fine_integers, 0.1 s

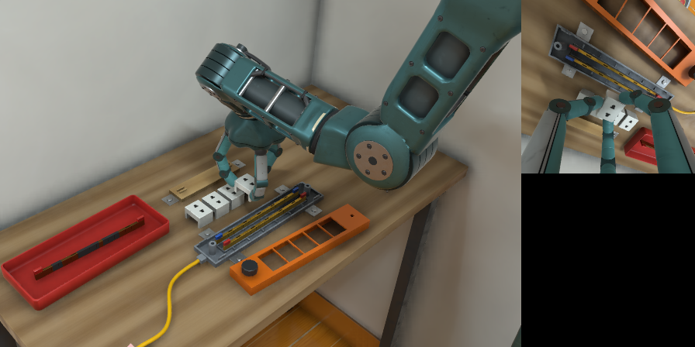R 437 -2 67, 0 2 -100, -4 100 2, 33, tips 0 -17 150, 24 14 152, -26 15 153. Base. Camera -174 577 733, 57 -56 -61, -67 -74 5
43726,-202,6677,-652,31379,279,3336,0,-1737,14954,2406,1389,15240,-2581,1490,15265,0,0,0

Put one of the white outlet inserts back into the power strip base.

41309,3777,6352,-646,31405,554,1856,0,-1331,14807,506,489,14440,-727,417,14444,10,0,-1
